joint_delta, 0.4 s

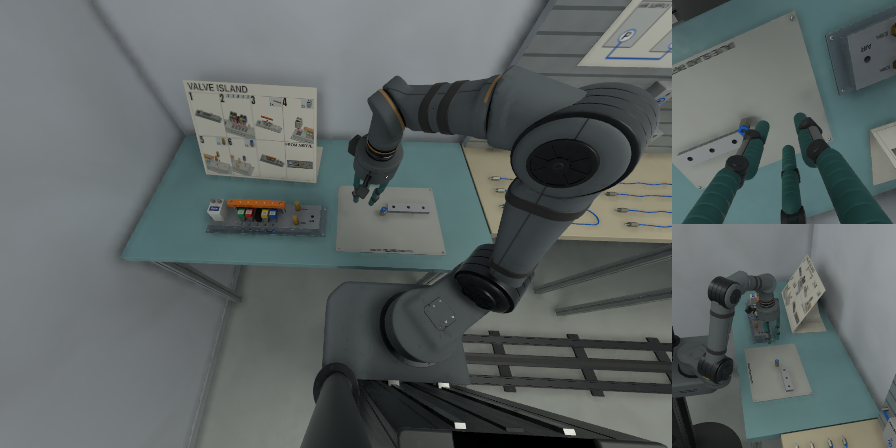R joints 57 -103 10 106 -22 67 8, 399 105 120, 12 5 -99, -36 93 0, 36. Torso joints 683. Base. Camera 6 171 646, 49 2 -87, 4 -100 0

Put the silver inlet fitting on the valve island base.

R520603544537536481119500 B500500500
